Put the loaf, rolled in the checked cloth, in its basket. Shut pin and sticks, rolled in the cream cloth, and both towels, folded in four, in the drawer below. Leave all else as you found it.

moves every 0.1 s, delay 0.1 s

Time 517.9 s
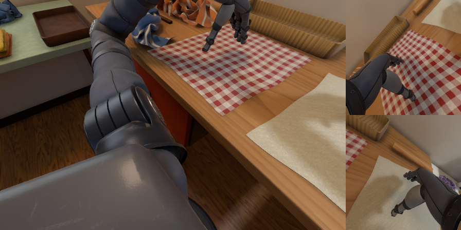C552 R594551290500600500592500540096t515488623i521606624m504606625r487607622l472604602e599525207 L535551346500600500408500460096t515512623i521394624m504394625r487393622l472396602e453552358 E566552

hold
R500499500 L500499500
R500496500e500496500 L500496500e500496500
R500492500e500492500 L500492500e500492500
R500487499e500487500 L500488500e500488500
R500484499e500484500 L500484499e501485500
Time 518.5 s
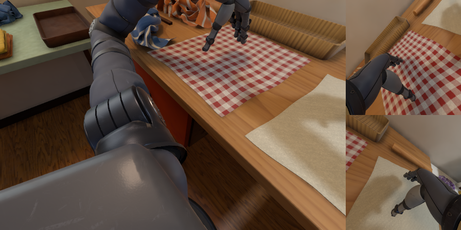C552 R594551290500600500592500540096t515488623i521606624m504606625r487607622l472604602e599525207 L535551346500600500408500460096t515512623i521394624m504394625r487393622l472396602e453552358 E566552

R500480500e500481500 L500480499e500481500
R500478500e500479500 L500477500e499476500
R500474500e499476500 L500474500e498472499
R500474500e499476500 L500474500e498472499
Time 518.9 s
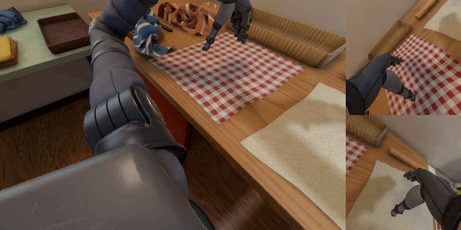C552 R595550290500600500592500540096t515488623i521606624m504606625r487607622l472604602e598524207 L535550346500600500408500460096t515512623i521394624m504394625r487393622l472396602e453551357 E566552

R500477500e499478500 L500477499e499477500
R500480500e500480500 L500480500e500480500
R500481500e501481500 L500481500e501482500
R500479500e500479500 L500478500e500479500
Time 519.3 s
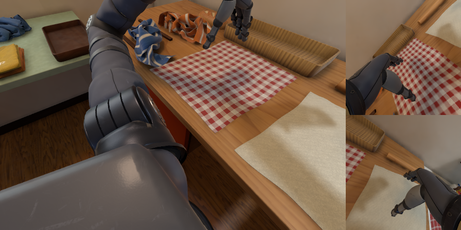C552 R595549290500600500592500540096t515488623i521606624m504606625r487607622l472604602e598523207 L535549346500600500408500460096t515512623i521394624m504394625r487393622l472396602e452549357 E566552

R500479499e500479500 L500479499e500480500
R500479499e500479500 L500479499e500479500
R500480500e500479500 L500480500e500481500
R500479500e500478500 L500478500e500479500
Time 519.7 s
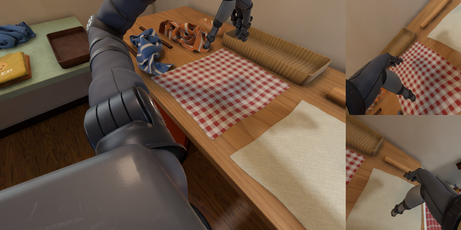C552 R595549290500600500592500540096t515488623i521606624m504606625r487607622l472604602e598524207 L535549346500600500408500460096t515512623i521394624m504394625r487393622l472396602e452549357 E566552

R500477500e500478500 L500477500e500477500
R500478500e500478500 L500478500e500478500
R500480500e500479500 L500480500e500481500
R500480500e500480500 L500481500e500482500
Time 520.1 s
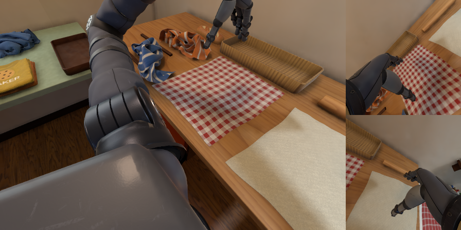C552 R595549290500600500592500540096t515488623i521606624m504606625r487607622l472604602e598524207 L535549346500600500408500460096t515512623i521394624m504394625r487393622l472396602e452549357 E566552

R500480500e500480500 L500481500e500481500
R500480499e500481500 L500480499e500481500
R500479499e500480500 L500478499e500478500
R500479499e500479500 L500479500e500479500
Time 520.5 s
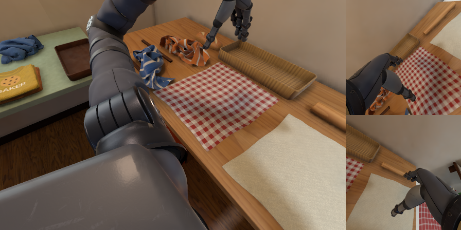C552 R595549290500600500592500540096t515488623i521606624m504606625r487607622l472604602e598524207 L535549346500600500408500460096t515512623i521394624m504394625r487393622l472396602e452550357 E566552

R500480500e500480500 L500480500e500481500
R500480500e500480500 L500480500e500480500
R500481500e500480500 L500481500e500481500
R500480500e500480500 L500480500e500481500
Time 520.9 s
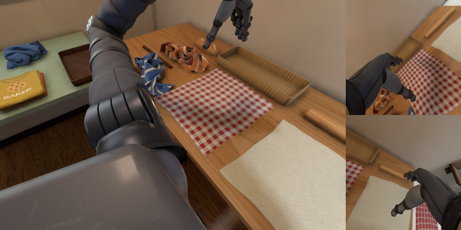C552 R595549290500600500592500540096t515488623i521606624m504606625r487607622l472604602e598524207 L535549346500600500408500460096t515512623i521394624m504394625r487393622l472396602e452549357 E566552

R500480500e500480500 L500480499e500480500
R500480500e500480500 L500480499e500480500
R500480499e500480500 L500480500e500480500
R500479499e500480500 L500479500e500480500
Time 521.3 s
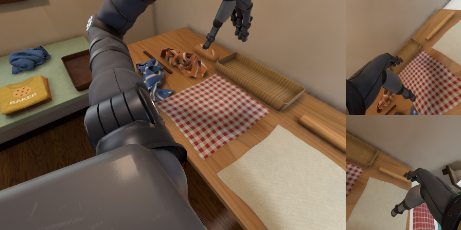C552 R595549290500600500592500540096t515488623i521606624m504606625r487607622l472604602e598524207 L535549346500600500408500460096t515512623i521394624m504394625r487393622l472396602e452549357 E566552

R500479500e500480500 L500479500e500480500
R500479500e500479500 L500479499e500479500
R499480500e500479500 L500479500e500480500
R499482500e501480500 L500482500e501483501
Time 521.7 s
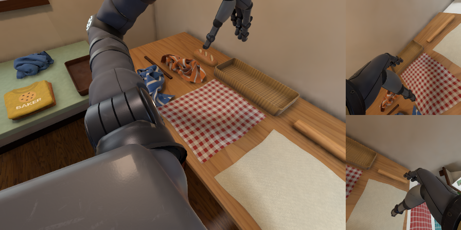C552 R595549290500600500592500540096t515488623i521606624m504606625r487607622l472604602e598524207 L535549346500600500408500460096t515512623i521394624m504394625r487393622l472396602e452549357 E566552

R500485500e502482500 L500485500e503489501
R501489500e501487499 L500489499e502492501
R500493499e500492499 L500493500e501494501
Re500498500 L500497500
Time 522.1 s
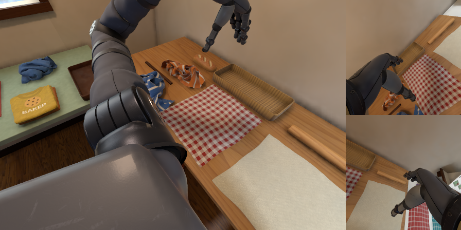C552 R595551290500600500592500540096t515488623i521606624m504606625r487607622l472604602e599525207 L535551346500600500408500460096t515512623i521394624m504394625r487393622l472396602e453552358 E566552

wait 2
R500499500
hold
E498499
E482493
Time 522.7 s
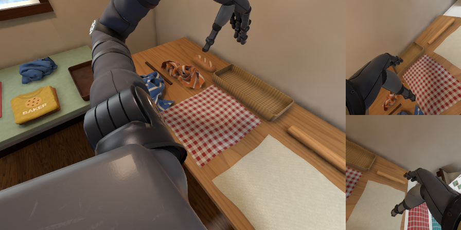C552 R594551290500600500592500540096t515488623i521606624m504606625r487607622l472604602e599525207 L535551346500600500408500460096t515512623i521394624m504394625r487393622l472396602e453552358 E566552

E458483
E438474
E436474
E455482
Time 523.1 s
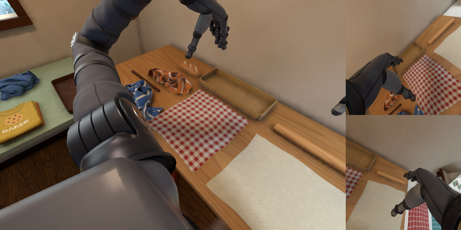C549 R585552301500600500586500552096t515488623i521606624m504606625r487607622l472604602e600526219 L519552349500600500414500448096t515512623i521394624m504394625r487393622l472396602e436553350 E559549

hold
hold
hold
hold
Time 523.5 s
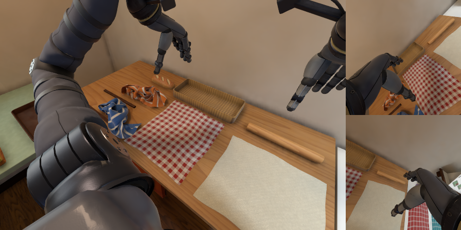C546 R573554313500600500577500564096t515488623i521606624m504606625r487607622l472604602e600528234 L500554350500600500423500436096t515512623i521394624m504394625r487393622l472396602e418555338 E550545

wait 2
E503499
E521494
E552486
E585476
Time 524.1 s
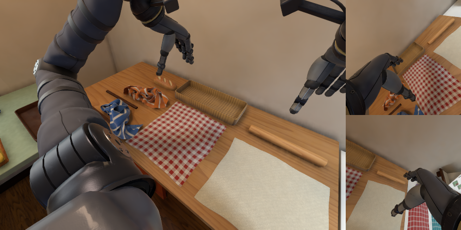C545 R576554310500600500579500561096t515488623i521606624m504606625r487607622l472604602e601528230 L505554350500600500421500439096t515512623i521394624m504394625r487393622l472396602e422555341 E552544

E607470
E611469
E595474
E562483
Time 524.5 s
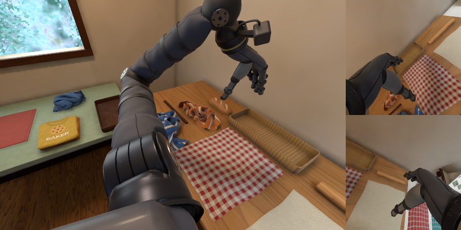C538 R604557270500600500597500523096t515488623i521606624m504606625r487607622l472604602e594531187 L556557336500600500403500477096t515512623i521394624m504394625r487393622l472396602e477558362 E577538

hold
hold
hold
hold
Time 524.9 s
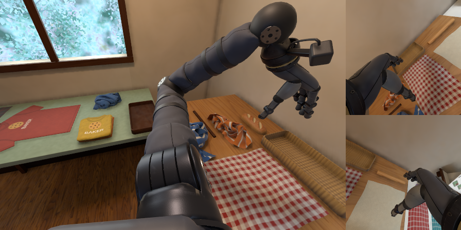C536 R610558253500600500600500507096t515488623i521606624m504606625r487607622l472604602e587532173 L573558325500600500400500493096t515512623i521394624m504394625r487393622l472396602e499559363 E586535

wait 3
E488505
E464514
E432526
E400538
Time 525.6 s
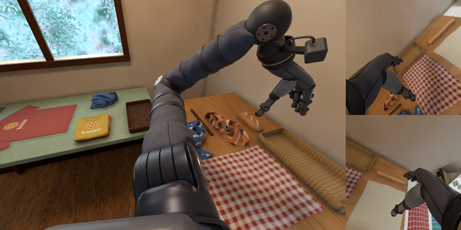C537 R609558258500600500599500512096t515488623i521606624m504606625r487607622l472604602e589531177 L568558328500600500401500488096t515512623i521394624m504394625r487393622l472396602e493559363 E583536

E373548
E353556
E342560
E342561
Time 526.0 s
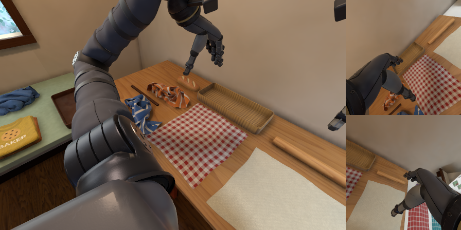C547 R581553306500600500583500556096t515488623i521606624m504606625r487607622l472604602e601527224 L512553349500600500417500444096t515512623i521394624m504394625r487393622l472396602e430554346 E556547

E351557
R500500500 E370550
E398539
E432526
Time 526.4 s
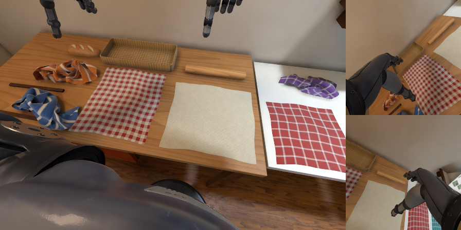C561 R517548341500600500532500595096t515488623i521606624m504606625r487607622l472604602e581521288 L435548335500600500468500405096t515512623i521394624m504394625r487393622l472396602e372549282 E519561

hold
hold
hold
hold
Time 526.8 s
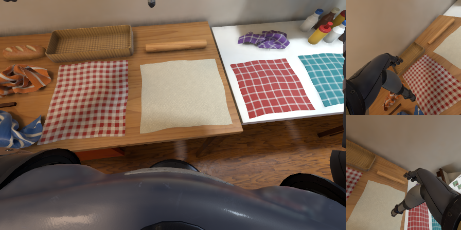C566 R490546343500600500509500600096t515488623i521606624m504606625r487607622l472604602e565519307 L413546319500600500491500400096t515512623i521394624m504394625r487393622l472396602e363547253 E505566

hold
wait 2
B500500498
B500500492
B500500484
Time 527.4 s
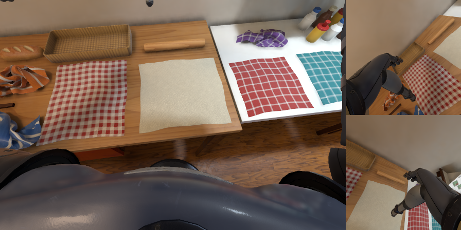C566 R490546343500600500509500600096t515488623i521606624m504606625r487607622l472604602e565519307 L412546318500600500491500400096t515512623i521394624m504394625r487393622l472396602e363547252 E505566

B500500474
R502500500 B500500466
L502499501 B500500457
R502500500 B500500450
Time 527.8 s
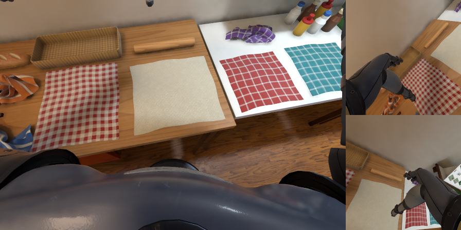C566 R490546343500600500509500600096t515488623i521606624m504606625r487607622l472604602e564519308 L412546318500600500491500400096t515512623i521394624m504394625r487393622l472396602e362547250 E505566

L501500500 B500500443
B500500438
L501500500 B500500432
R501499500 B500500427
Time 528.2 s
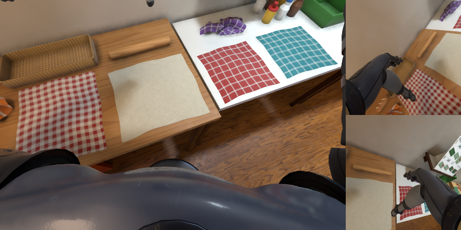C566 R490546343500600500509500600096t515488623i521606624m504606625r487607622l472604602e563519309 L413546318500600500491500400096t515512623i521394624m504394625r487393622l472396602e362546248 E505566

B500500423
B500500420
R501500500 L501499500 B500500417
B500500415
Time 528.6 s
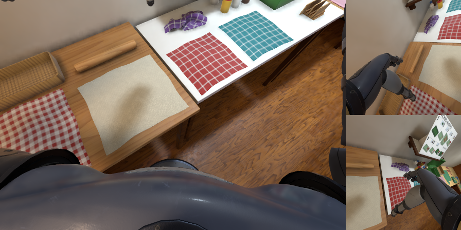C566 R490546343500600500509500600096t515488623i521606624m504606625r487607622l472604602e562519309 L413546319500600500491500400096t515512623i521394624m504394625r487393622l472396602e362546247 E505566

L501500500 B500500415
R501500499 B500500416
B500500418
B500500420
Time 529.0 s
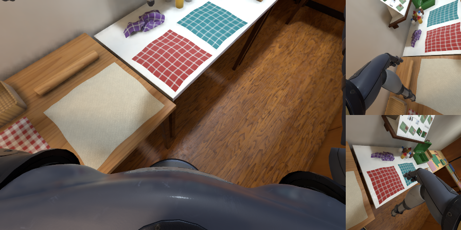C566 R490546344500600500509500600096t515488623i521606624m504606625r487607622l472604602e563519309 L413546319500600500491500400096t515512623i521394624m504394625r487393622l472396602e362546247 E505566

B500500423
B500500427
B500500432
B500500438
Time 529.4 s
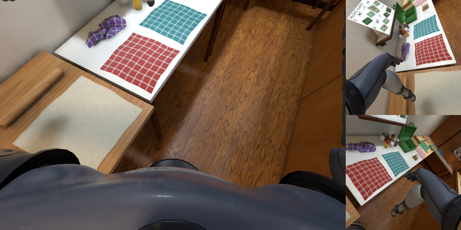C566 R490546343500600500509500600096t515488623i521606624m504606625r487607622l472604602e563519309 L413546319500600500491500400096t515512623i521394624m504394625r487393622l472396602e362545248 E505566

B500500445
L499500498 B500500452
R499500499 B500500460
R498500500 B500500468
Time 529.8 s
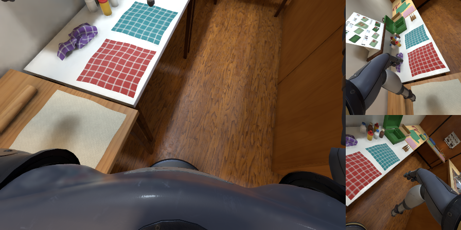C566 R490546343500600500509500600096t515488623i521606624m504606625r487607622l472604602e564520308 L413546318500600500491500400096t515512623i521394624m504394625r487393622l472396602e362546249 E505566

B500500476
B500500484
R499499499 L499499499
B495500499
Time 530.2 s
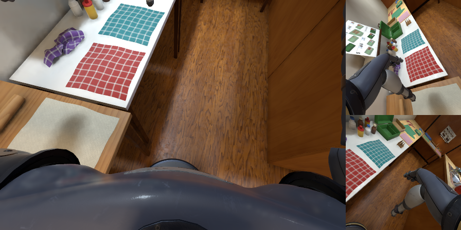C566 R490546344500600500509500600096t515488623i521606624m504606625r487607622l472604602e565520307 L413546318500600500491500400096t515512623i521394624m504394625r487393622l472396602e362546251 E505566

B485500501
B473500501
B461500501
B452500501
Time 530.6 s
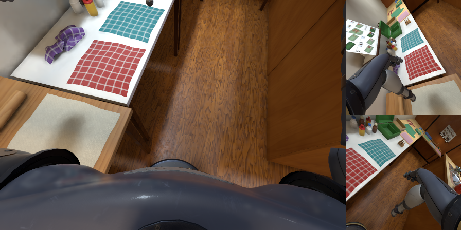C567 R490546343500600499509501600096t515488623i521606624m504606625r487607622l472604602e565519308 L412546318500600499491499400096t515512623i521394624m504394625r487393622l472396602e363546252 E505566

B444500500
B438500500
B434500500
B433500501
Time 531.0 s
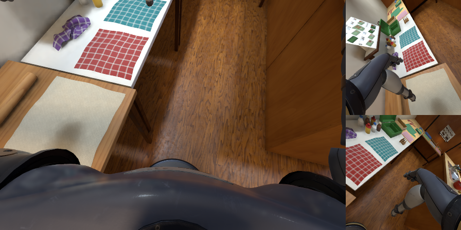C567 R490546343500600500509500600096t515488623i521606624m504606625r487607622l472604602e565519310 L412546318500600500491500400096t515512623i521394624m504394625r487393622l472396602e363546255 E505566

B434500501
B437500501
B442500500
L500501502 B449500500
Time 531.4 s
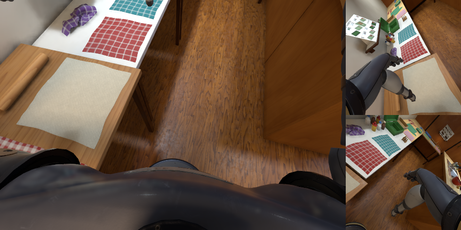C566 R490546344500600500509500600096t515488623i521606624m504606625r487607622l472604602e565519311 L412545318500600500491500400096t515512623i521394624m504394625r487393622l472396602e363547256 E505566

B458500500
B469500500
B480500500
hold
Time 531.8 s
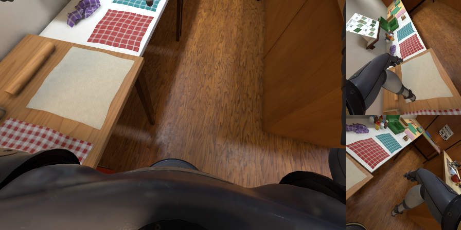C566 R490545344500600500509500600096t515488623i521606624m504606625r487607622l472604602e565519309 L412545318500600500491500400096t515512623i521394624m504394625r487393622l472396602e363547254 E505566

B499500504
B501500511
B500500519
B500500527
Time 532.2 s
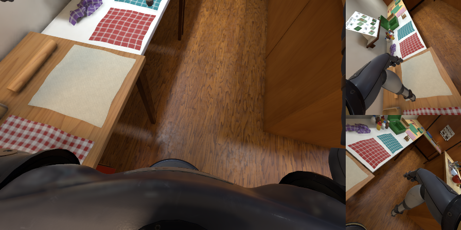C567 R490546343500600500509500600096t515488623i521606624m504606625r487607622l472604602e565519306 L412546318500600500491500400096t515512623i521394624m504394625r487393622l472396602e363547252 E505566

R498499497 B500500534
B500500541
L499500501 B500500548
L499500500 B500500554
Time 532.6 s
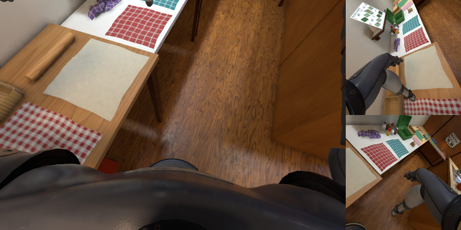C566 R490546344500600500509500600096t515488623i521606624m504606625r487607622l472604602e566519306 L412546318500600500491500400096t515512623i521394624m504394625r487393622l472396602e363547254 E505566

R499499499 B500500560
B500500565
B500500570
B500500574
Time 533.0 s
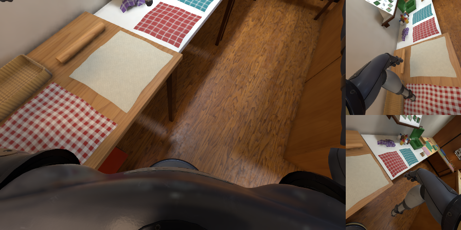C566 R489546343500600500509500600096t515488623i521606624m504606625r487607622l472604602e567519306 L412546318500600500491500400096t515512623i521394624m504394625r487393622l472396602e364547256 E505566

R500500500 B500500578
L500500499 B500500581
B500500583
B500500585
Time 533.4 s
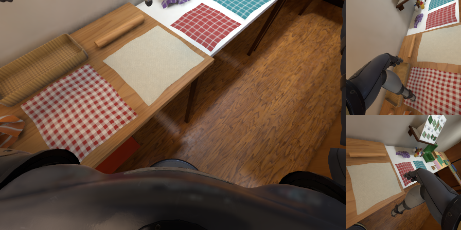C566 R489546343500600500509500600096t515488623i521606624m504606625r487607622l472604602e567519305 L412546318500600500491500400096t515512623i521394624m504394625r487393622l472396602e364548256 E505566

B500500586
B500500586
B500500585
B500500584
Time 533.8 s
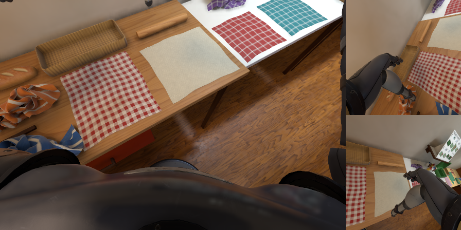C566 R489546343500600500509500600096t515488623i521606624m504606625r487607622l472604602e567519305 L412546318500600500491500400096t515512623i521394624m504394625r487393622l472396602e364548256 E505566

B500500582
B500500579
B500500576
B500500572
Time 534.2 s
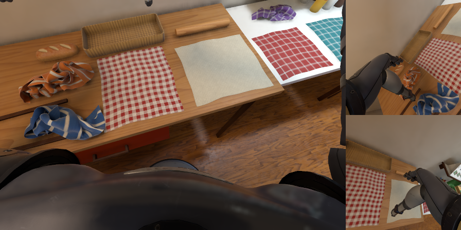C566 R489546343500600500509500600096t515488623i521606624m504606625r487607622l472604602e567519305 L412546318500600500491500400096t515512623i521394624m504394625r487393622l472396602e364548256 E505566

B500500567
B500500561
B500500556
B500500550
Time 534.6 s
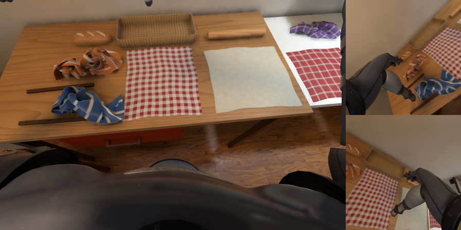C566 R489546343500600500509500600096t515488623i521606624m504606625r487607622l472604602e566519306 L412546318500600500491500400096t515512623i521394624m504394625r487393622l472396602e364548255 E505566

B500500543
R502500500 L501500501 B500500536
L502500501 B500500529
B500500521
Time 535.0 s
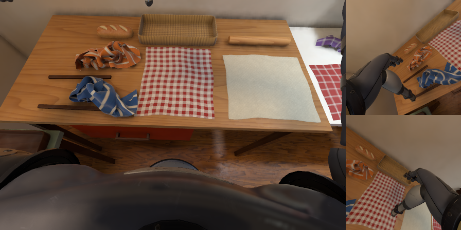C566 R490546343500600500509500600096t515488623i521606624m504606625r487607622l472604602e566519307 L412546318500600500491500400096t515512623i521394624m504394625r487393622l472396602e363548254 E505566

B500500513
R502500500 L501499501
hold
R501500500
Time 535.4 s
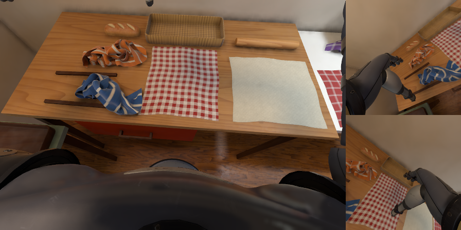C566 R490546344500600500509500600096t515488623i521606624m504606625r487607622l472604602e565519307 L412546318500600500491500400096t515512623i521394624m504394625r487393622l472396602e363547252 E505566

hold
hold
L500500499
hold
